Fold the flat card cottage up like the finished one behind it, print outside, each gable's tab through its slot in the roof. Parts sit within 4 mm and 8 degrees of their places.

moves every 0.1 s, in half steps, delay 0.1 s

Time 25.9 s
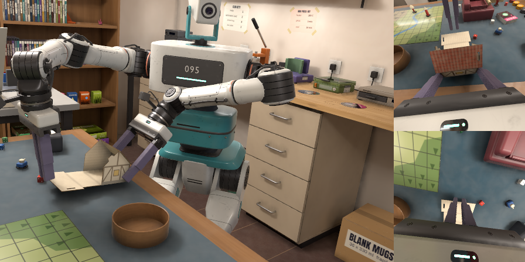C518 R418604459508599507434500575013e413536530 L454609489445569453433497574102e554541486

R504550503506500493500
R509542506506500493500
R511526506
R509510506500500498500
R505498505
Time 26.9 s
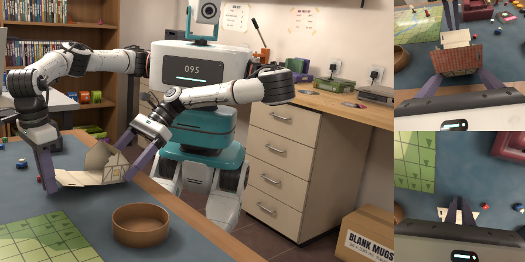C518 R421610462514598512434500575013e414541529 L454609489445569453433497575102e554541486

R517474516507500493500 L498514498506500491500
R522476521508500489500 L500510500511500488500
R529474526511500488500 L500506502511500488500
R536468532508500489500 L498502500506500493500
R541466537506500493500e467468522 L498500500502500498500
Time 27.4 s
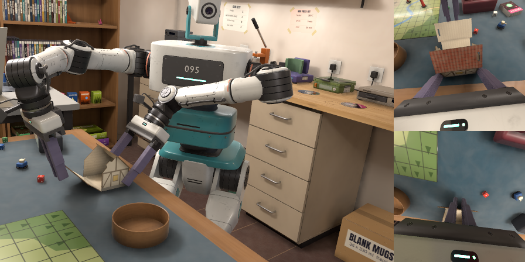C518 R426603467522596519434500575013e415539529 L454612489450576458433498574102e552540487

R541470537505500495500 L500500500
R538478532
R533488529
R527494526
R523498519
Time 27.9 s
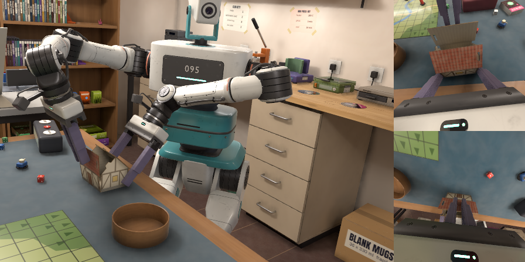C518 R437596476525594522434500575013e406532535 L453612488451577458433497574102e552539487

R518502514
R514508511
R512510511
R510510510
R509512508
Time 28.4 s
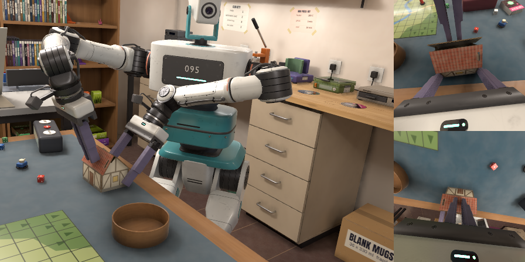C518 R442597480525594522434500575013e404531537 L454613489451577459433497574102e552539487

R507512506
R505512505
R505512505
R503510505
R500502500
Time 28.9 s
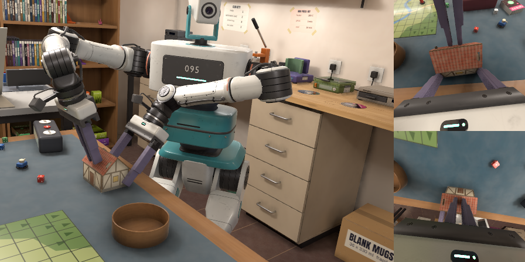C518 R443598481525594522434500575013e403532537 L454613489451577459433497574102e552539487

R495492497
R490482490
R486476487
R491484492
hold
